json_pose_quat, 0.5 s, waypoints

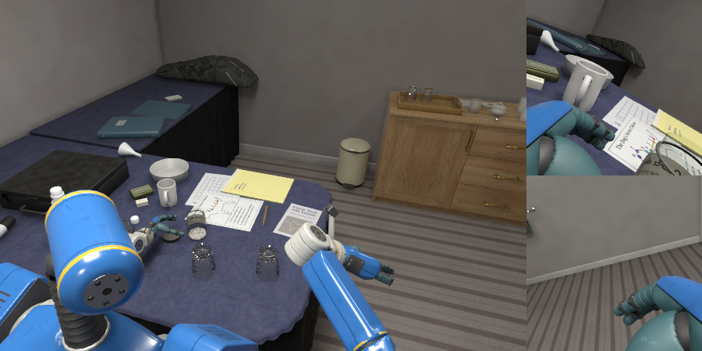R 425 -491 1207, 79 -17 -59, -34 -92 -18, 96, tips 15 -12 123, 21 106 124, 4 106 125. L 737 210 910, 62 -69 -38, -74 -67 0, 96, tips 15 11 123, 21 -104 124, 4 -106 125. Base. Camera -256 -407 1821, 83 22 -51, 27 -96 2
{"right": {"position": [0.425, -0.491, 1.207], "rotation": [0.002, -0.870, 0.195, -0.453], "gripper": 0.096, "thumb": [0.015, -0.012, 0.123], "index": [0.021, 0.106, 0.124], "middle": [0.004, 0.106, 0.125]}, "left": {"position": [0.737, 0.210, 0.910], "rotation": [0.227, 0.759, -0.336, 0.510], "gripper": 0.096, "thumb": [0.015, 0.011, 0.123], "index": [0.021, -0.104, 0.124], "middle": [0.004, -0.106, 0.125]}, "base": [0.000, 0.000, 0.000]}

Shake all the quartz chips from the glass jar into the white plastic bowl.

{"left": {"position": [0.781, 0.163, 0.896], "rotation": [0.229, 0.757, -0.339, 0.509], "index": [0.021, -0.105, 0.124], "middle": [0.004, -0.105, 0.125]}}
